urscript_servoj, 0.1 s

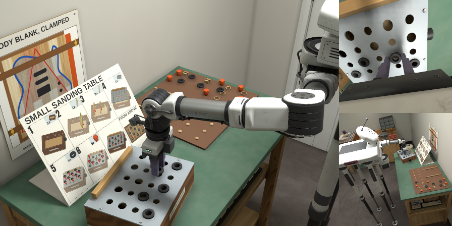R joints -104 104 99 98 77 79 -4, 539 431 971, 1 0 -100, 20 -98 0, 31. Torso joints 687. Base. Camera 19 1117 1758, 47 -68 -57, -82 -57 0
servoj([-1.8139, 1.8212, 1.7202, 1.7188, 1.3452, 1.3841, -0.0688])
rq_move(183)
set_torso([0.687])
set_base([0.000, 0.000, 0.0000])

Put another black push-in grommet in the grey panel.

servoj([-1.8111, 1.8173, 1.7249, 1.7179, 1.3495, 1.3803, -0.0705])
rq_move(253)
